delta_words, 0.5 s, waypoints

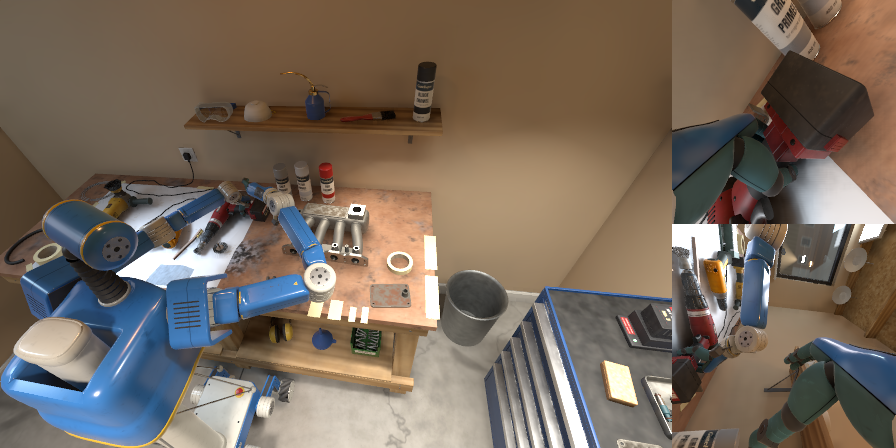R -359 791 1032, -9 47 88, -90 -42 13, 96, tips 16 -12 123, 21 106 124, 4 107 126. L -525 1057 1180, -20 98 -8, -22 -13 -97, 6, tips 17 -37 121, 21 -62 123, 5 -55 121. Base. Camera 1064, -5 70 71, 100 7 0

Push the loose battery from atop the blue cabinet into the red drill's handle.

R near 1 tipaway 0t500500500i501500500m500500500 L up 1 tipaway 1 tipleft 2 close 6t501480492i499514496m500501500 B500500500
